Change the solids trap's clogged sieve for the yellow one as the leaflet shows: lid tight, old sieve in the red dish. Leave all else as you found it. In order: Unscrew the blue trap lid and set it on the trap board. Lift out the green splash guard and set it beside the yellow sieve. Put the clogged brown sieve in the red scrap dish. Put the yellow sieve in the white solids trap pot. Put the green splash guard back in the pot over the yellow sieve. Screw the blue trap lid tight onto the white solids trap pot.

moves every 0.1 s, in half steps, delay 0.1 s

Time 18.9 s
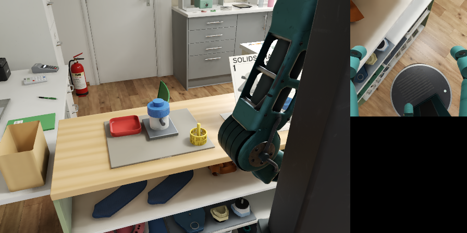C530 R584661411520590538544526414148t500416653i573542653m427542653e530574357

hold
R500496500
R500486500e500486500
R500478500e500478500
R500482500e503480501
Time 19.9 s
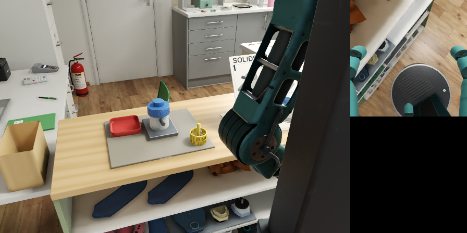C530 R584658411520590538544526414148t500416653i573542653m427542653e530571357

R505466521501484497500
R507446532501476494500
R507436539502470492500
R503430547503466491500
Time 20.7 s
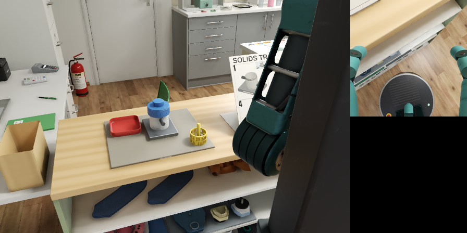C530 R585636424515587546573522435148t500416653i573542653m427542653e537572350

R480430549504468485500
R475432548504468485500
R472432548504468485500
R470432549505468482500
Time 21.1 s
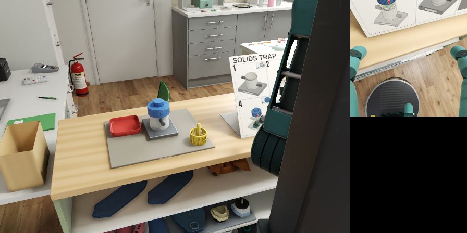C530 R580622435513585552588514455148t500416653i573542653m427542653e544573348

R466432550505470482500
R460434549505470482500
R458434548505470479500
R458434548505470479500
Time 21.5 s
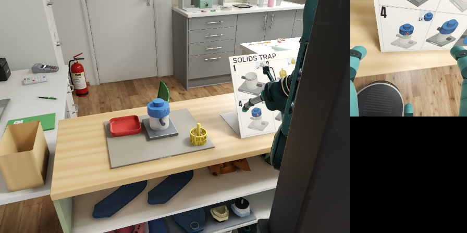C530 R573608445512581557597503476148t500416653i573542653m427542653e553575351

R455434547505470479500
R452434547505472479500
R451436545504472478500
R451438542504472478500
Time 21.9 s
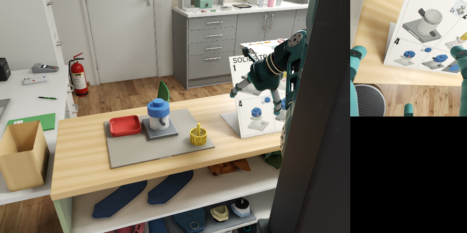C530 R564594455512577563599487496148t500416653i573542653m427542653e560577361

R454442539504474481500
R462454530504480485500
R473468521502488489500
R487484509501494494500
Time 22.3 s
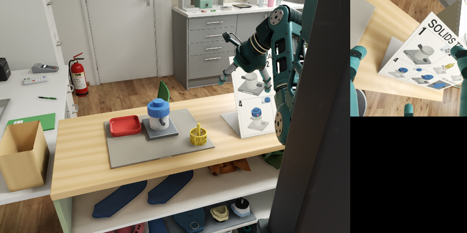C530 R554582463512573567595473513148t500416653i573542653m427542653e562577376

R495492503
hold
hold
R488492503498502504500t500503500i498499500m502499500
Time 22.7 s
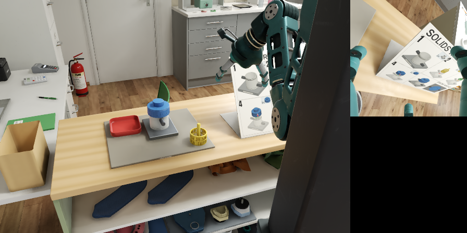C530 R552579464512573568594470516148t500416653i573542653m427542653e562577379

R470484509495504511500t500508500i493496500m507496500
R445486518493508519500t500512500i490494500m510494500
R425494522491512526500t500510500i490495500m510495500
R413500525489514529500t500507500i491495500m509495500
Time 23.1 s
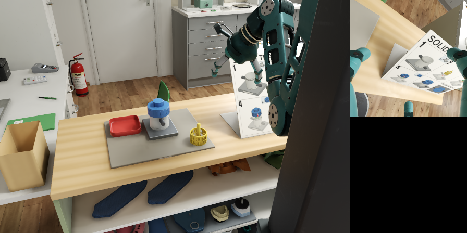C530 R546577466509575565597478513135t500424653i566538653m434538653e561576383

R410506524487514531500t500505500i492496500m508496500
R410512524487514531500t500505500i497498500m503498500
R410516524486514529500t500502500
R410520524486514529500t500502500i491495500m509495500
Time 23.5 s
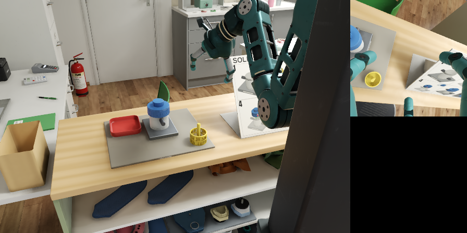C530 R528579471499582557600499504115t500433653i556533653m444533653e557574390

R410524524486516529500t500498500i499499500m501499500
R410530527486516529500t500501500
R410534527485516527500t500503500
R411540526485516527500
